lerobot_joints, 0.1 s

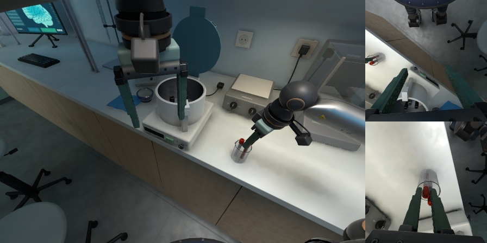R joints 32 77 -27 128 -100 91 -154, 366 -322 96, 20 7 -98, -30 95 0, 18. L joints 125 6 -89 86 125 -97 82, 346 -32 307, 0 0 -100, 0 100 0, 80. Torso joints 351. Camera 119 -21 514, 69 -18 -70, -26 -97 0
{"right_j1.pos": 32.3, "right_j2.pos": 76.8, "right_j3.pos": -26.8, "right_j4.pos": 127.9, "right_j5.pos": -100.1, "right_j6.pos": 90.8, "right_j7.pos": -154.4, "right_grip.pos": 22, "left_j1.pos": 125.2, "left_j2.pos": 6.2, "left_j3.pos": -88.7, "left_j4.pos": 85.6, "left_j5.pos": 124.7, "left_j6.pos": -97.1, "left_j7.pos": 82.1, "left_grip.pos": 100, "t1.pos": 351.3}

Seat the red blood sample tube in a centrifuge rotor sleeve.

{"right_j1.pos": 32.2, "right_j2.pos": 76.8, "right_j3.pos": -26.7, "right_j4.pos": 127.8, "right_j5.pos": -100.0, "right_j6.pos": 90.7, "right_j7.pos": -154.5, "right_grip.pos": 15, "left_j1.pos": 125.2, "left_j2.pos": 6.3, "left_j3.pos": -88.7, "left_j4.pos": 85.6, "left_j5.pos": 124.7, "left_j6.pos": -97.1, "left_j7.pos": 82.0, "left_grip.pos": 100, "t1.pos": 351.3}
